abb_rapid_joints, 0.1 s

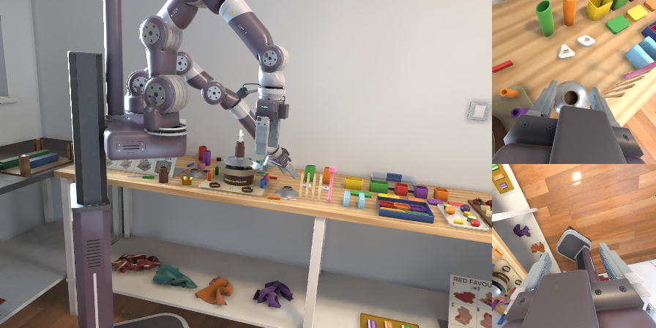R joints 46 -7 38 104 0 45 0, 277 -409 1136, 0 1 -100, -71 -70 0, 94. L joints -16 58 58 21 -81 15 95, 669 79 897, 68 8 -73, 9 -100 -3, 64. Torso joints 826. Base. Camera -193 -1256 1337, 42 87 -25, 90 -42 6
T_ROB_R: MoveAbsJ [45.7,-7.1,37.7,104.1,0.3,45.3,-0.4], vmax, fine, tool0;
T_ROB_R: g_MoveTo 94.0;
T_ROB_L: MoveAbsJ [-15.6,57.9,58.0,20.7,-80.7,15.4,95.0], vmax, fine, tool0;
T_ROB_L: g_MoveTo 63.8;
Set_torso [826.3];
Set_base [0.0,0.0,0.0];

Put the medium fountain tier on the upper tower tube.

T_ROB_R: MoveAbsJ [45.7,-7.2,37.1,104.2,0.3,46.0,-0.4], vmax, fine, tool0;
T_ROB_L: MoveAbsJ [-15.5,62.3,59.3,15.2,-88.9,14.4,102.9], vmax, fine, tool0;
Set_torso [822.4];
Set_base [-0.1,0.1,0.0];
